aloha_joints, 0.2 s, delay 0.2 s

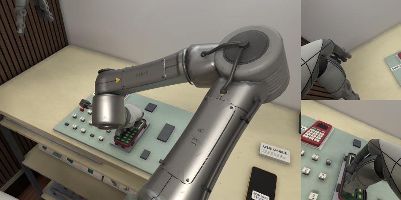R joints 118 50 -103 126 -113 69 -52, 513 -56 41, 8 20 -98, 96 -29 2, 0, tips 18 41 124, 20 60 125, 7 47 72, -11 44 64. L joints 87 68 -34 113 83 -108 60, 595 263 323, 0 0 -100, -100 0 0, 104, tips 9 10 133, 25 -112 135, 7 -113 135, -11 -113 131. Torso joints 555. Camera 25 -299 628, 73 23 -65, 32 -95 2
[1.512, 1.192, -0.600, 1.979, 1.452, -1.876, 1.049, 1.00, 0.009, 0.010, 0.133, 0.025, -0.112, 0.135, 0.007, -0.113, 0.135, -0.011, -0.113, 0.131, 2.054, 0.866, -1.792, 2.192, -1.965, 1.202, -0.901, 0.00, 0.018, 0.041, 0.124, 0.020, 0.060, 0.125, 0.007, 0.047, 0.072, -0.011, 0.044, 0.064, 0.555]

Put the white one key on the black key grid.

[1.512, 1.192, -0.600, 1.979, 1.452, -1.876, 1.049, 1.00, 0.009, 0.010, 0.133, 0.025, -0.112, 0.135, 0.007, -0.113, 0.135, -0.011, -0.113, 0.131, 2.040, 0.896, -1.792, 2.187, -1.966, 1.157, -0.944, 0.00, 0.019, 0.048, 0.121, 0.020, 0.054, 0.122, 0.007, 0.047, 0.072, -0.011, 0.044, 0.064, 0.555]
